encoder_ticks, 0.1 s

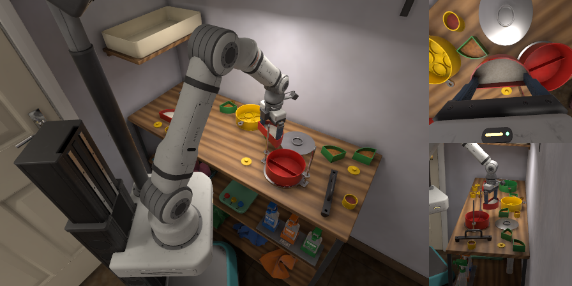R joints -47 29 104 1 47 22, 415 384 126, -1 1 -100, 42 -91 -1, 102. Torso joints 433. Base. Camera 236 -379 810, -5 72 -70, 100 0 -7
1513,2379,3231,2058,2584,2293,102,433,0,0,2048

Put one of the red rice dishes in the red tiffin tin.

1588,2367,3250,2050,2580,2116,103,433,0,0,2048
